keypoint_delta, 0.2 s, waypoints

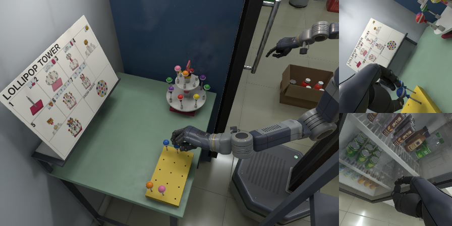R 581 797 1021, 11 98 18, -85 0 53, 0, tips 33 78 95, 29 110 122, 6 40 64, -10 37 59, -22 38 55. L 27 759 461, -62 79 -3, 66 50 -56, 22, tips 15 -29 124, 24 -65 125, 6 -66 125, -10 -40 66, -22 -39 60. Base. Camera 1652, -1 78 63, 100 1 0

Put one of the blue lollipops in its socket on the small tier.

R500500500t500500500i499499500m500500500r500500500l500500500 L496509503497497503503501498t500496500i500504500m500504500r500500500l500500500 B500500500
